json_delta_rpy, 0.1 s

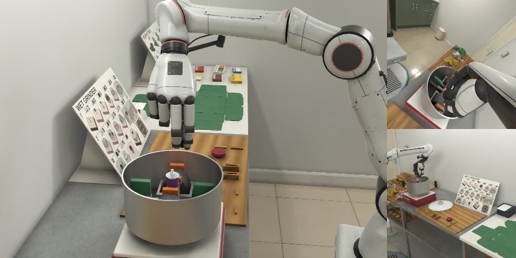R 578 63 1081, 1 -1 -100, -30 95 -2, 29, tips 22 41 176, 33 93 178, 8 91 178, -15 61 79, -31 59 72. Base. Camera 264 991 1541, 27 -87 -41, -95 -30 1

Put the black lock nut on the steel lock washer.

{"arm": {"position": {"x": 0.9, "y": 19.0, "z": -3.1}, "rotation": {"roll": -0.3, "pitch": 0.2, "yaw": 2.7}, "grip": 0.10}}
